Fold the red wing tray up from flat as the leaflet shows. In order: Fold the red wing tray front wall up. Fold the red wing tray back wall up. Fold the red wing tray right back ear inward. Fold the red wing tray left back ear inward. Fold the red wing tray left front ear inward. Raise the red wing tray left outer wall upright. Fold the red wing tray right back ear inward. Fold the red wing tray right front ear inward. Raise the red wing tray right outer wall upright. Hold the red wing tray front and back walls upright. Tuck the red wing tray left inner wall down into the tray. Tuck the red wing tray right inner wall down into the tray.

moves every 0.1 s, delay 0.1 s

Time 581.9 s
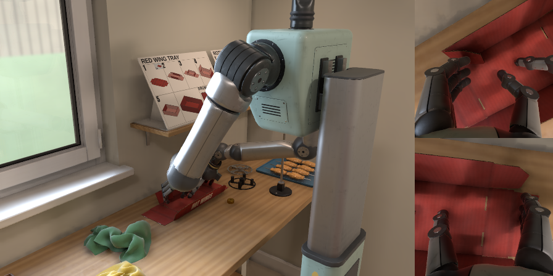C518 R491691634458586529547493588126t500422644i523573647m500574646r477577645e594622577 L467685605476587544593508535050t500535645i523467647m500467646r477467647e486612492

L498490486
L497481469i500499500
L499479459i500499500
L503483457e497502455
L508491456e498500455
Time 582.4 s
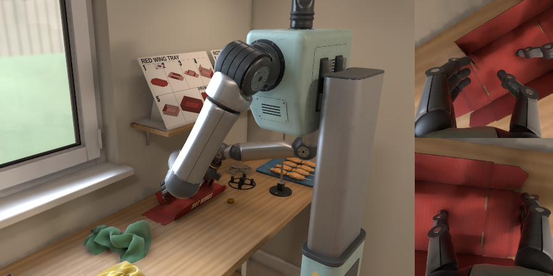C518 R491691634458586529547493588126t500422644i523573647m500574646r477577645e594622577 L467678594475586544593509535050t500535645i523468647m500467646r477467647e486614480

L511496455e500498454
L512499455e501495454
L511503457499500499500e500491457
L508518469e498492471
L502531484e497496488
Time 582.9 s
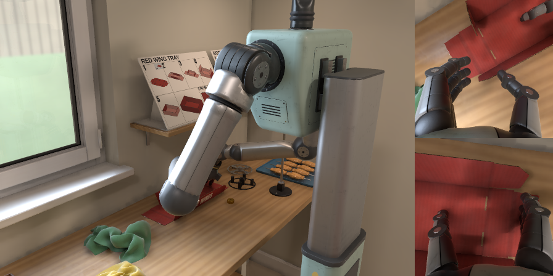C518 R491691634457586529547493588126t500422644i523573647m500574646r477577645e594621577 L473675569475587544593509535050t500535645i523468647m500467646r477467647e486612455

L493526500
L484510513
L483498520
L485493522
L490493524500500500500
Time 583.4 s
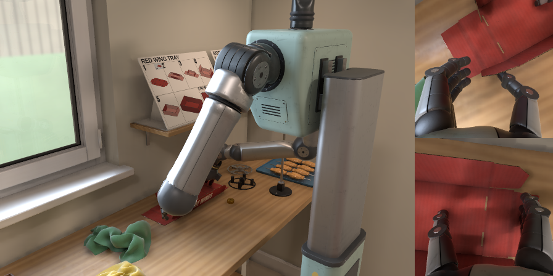C518 R491691634457586529547493588126t500422644i523573647m500574646r477578645e594622577 L469684569476587543593509535050t500535645i523468647m500467646r477467647e485612457

L496494526
L502496526e499502522
L507497525
L511500521
L513502517t500501499
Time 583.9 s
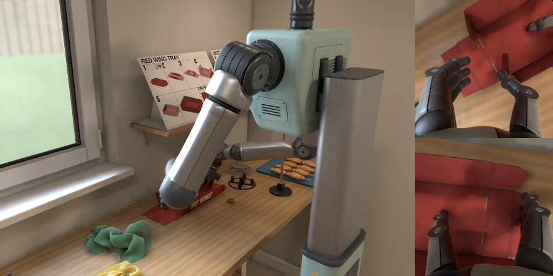C518 R491691634457586529547493588126t500422644i523573647m500574646r477578645e594622577 L468680582476587544593508535049t500534645i523468647m500467646r477467647e485613468

L509502511
L502499505
L486489495
L472479487500498500500
L471483486501491499500t500500501e497498487
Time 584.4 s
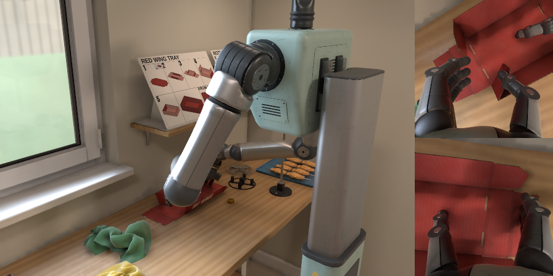C518 R491691634457586529547493588126t500422644i523573647m500574646r477578645e594622577 L470678585476587543593509535050t500535644i523468647m500467646r477467647e486614472

L477493488501485498500
L481499490501482498500
L485502492502482499500
L486503493502482499500
L486503493501482499500
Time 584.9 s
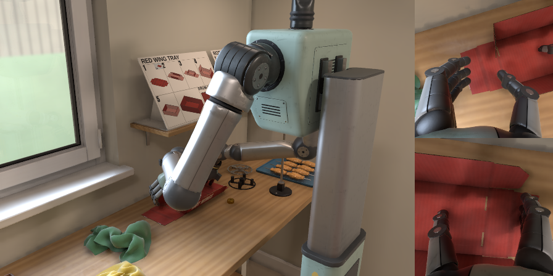C518 R491691634457586529547493588126t500422644i523573647m500574646r477578645e594622577 L458674578468586539582505558050t500535645i523467647m500467646r477467647e487614467

L486504493501481499500
L486506494501482499500
L488515496501484499500e497499506
L491523498501487499500e496499508
L496526500501492499500e498499508
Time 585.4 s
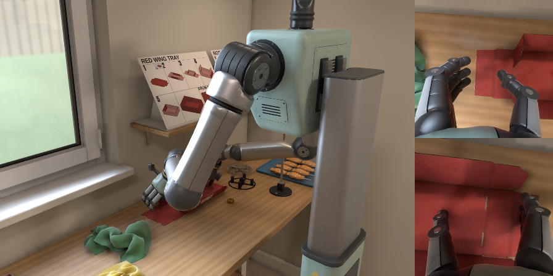C518 R491691634457586529547493588126t500422644i523573647m500574646r477578645e594622577 L451677574459587529558501581050t500535645i523468647m500467646r477467647e487615469

L500524503500498500500e500500508
L500515503
hold
hold
hold
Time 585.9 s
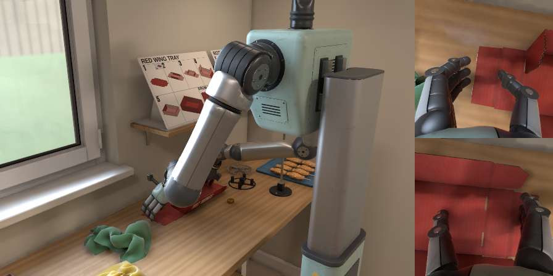C518 R491691634457586529547493588126t500422644i523573647m500574646r477578645e594621577 L450687574458587526553500585050t500535645i523468647m500467646r477467647e487614472

hold
L499503501
L499504501
L500504501
L500504502
L500505501
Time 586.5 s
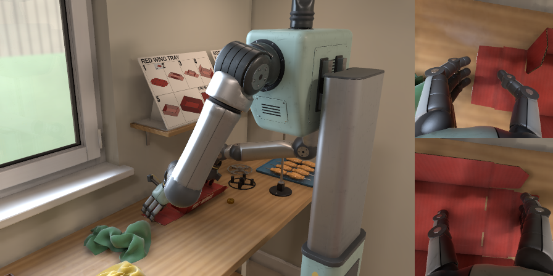C518 R491691634457586529547493588126t500422644i523573647m500574646r477578645e594621577 L450688574458587526553500585050t500535645i523468647m500467646r477467647e487615472

L499505501
L499501501
hold
hold
hold
hold
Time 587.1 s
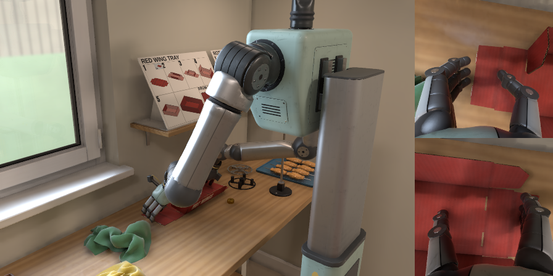C518 R491691634457586529547493588126t500422644i523573647m500574646r477578645e594621577 L450688574458587526553500585050t500535645i523468647m500467646r477467647e487615472

hold
L501501504
L504502507
L505502509
L505502509
L505502509
L504502508r500502500
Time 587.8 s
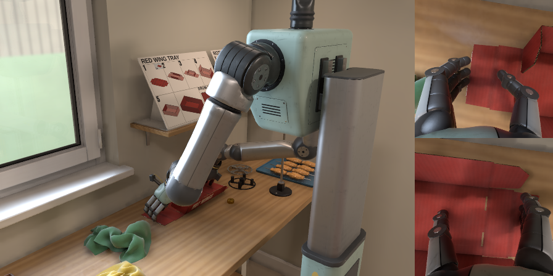C518 R491691634457586529547493588126t500422644i523573647m500574646r477578645e594621577 L452688577458587526553501585050t500535645i523467647m500467646r477466647e487615475

Lr500504500
Lr500507499
Lr500509499
Lr500510499
L501502503r500511499
L502502505r500512499
L503501506r500513499
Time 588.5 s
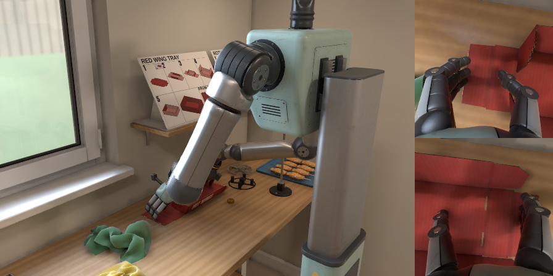C518 R491691634457586529547493588126t500422644i523573647m500574646r477578645e594621577 L453688578457587526553501585050t500535645i523468647m500467646r477461647e488615476

L502500506r500515498
L501499505r500517498
L501496504r500519497
L501493504r500520497
L502490506r500521496
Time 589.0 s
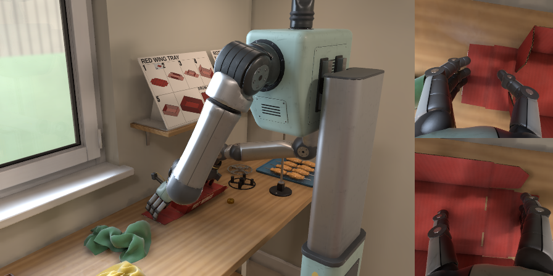C518 R491691634457586529547493588126t500422644i523573647m500574646r477578645e594622577 L453687578457587525553501585050t500535645i523468647m500467646r477461648e488615476

L503488507r500521496
L504486509r500522495
L505487510r500523495
L507487512r500523495
L508489514r500523495
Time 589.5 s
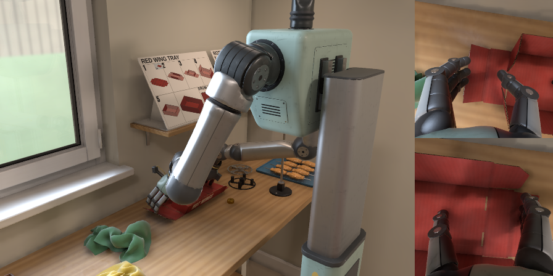C518 R491691634457586529547493588126t500422644i523573647m500574646r477578645e594621577 L454680579457587525553502585050t500535645i523467647m500467646r477464647e487615476

L509492516r500523495
L509496516r500522495
L508499514e499499508
L504499509r500507499
L494497495r500500501
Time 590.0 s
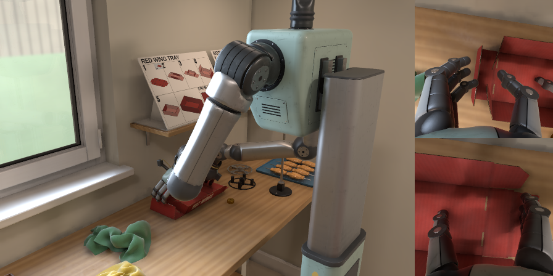C518 R491691634457586529547493588126t500422644i523573647m500574646r477578645e594621577 L459676586458587526553501585050t500535645i523468647m500467646r477485642e487615481

L484498481r500495502
L480507476499500497500r500492502
L481518479497500495500r500490502
L487527487496500494500r500488502
L494529497497500495500r500490502
